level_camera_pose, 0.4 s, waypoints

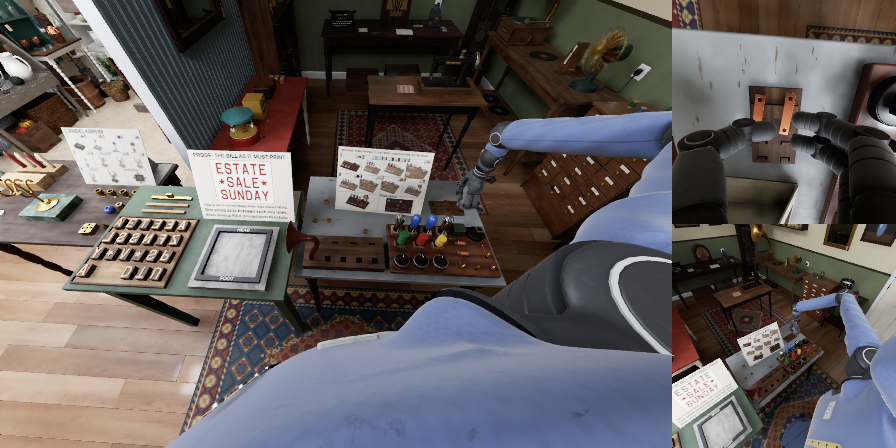R 590 816 703, 0 100 0, -4 0 -100, 16, tips 0 -20 159, 15 19 160, -15 19 160. Base. Head -20 54. Camera 883, 0 82 58, 100 1 0
R647704426500600500496500400016t500500500i500500500m500500500 B500500500 E500500

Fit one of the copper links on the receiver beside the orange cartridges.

R647717424500600500486500401016t500500499
